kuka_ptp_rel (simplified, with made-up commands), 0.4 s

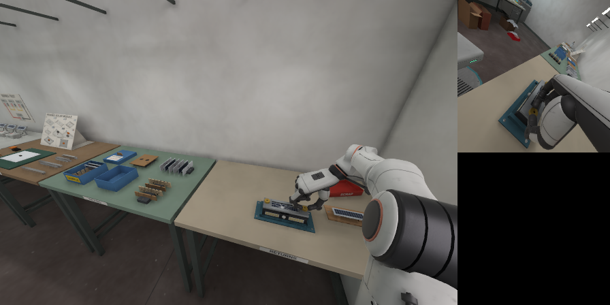R joints 23 19 86 -2 113 -157, 553 -75 65, 2 4 -100, -5 100 4, 8, tips 24 46 154, 25 86 156, 9 64 89, -14 61 79, -31 60 72. Torso joints 279. Base. Camera 32 170 576, 88 14 -45, 15 -99 0

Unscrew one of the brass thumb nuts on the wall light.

PTP_REL {A1 1.86, A2 -4.99, A3 6.81, A4 9.48, A5 -11.86, A6 14.67}
GRIP(11.5)
SET_thumb({thumb_x 0.5, thumb_y -7.2, thumb_z 1.6})
SET_index({index_x -1.4, index_y 7.9, index_z 2.8})
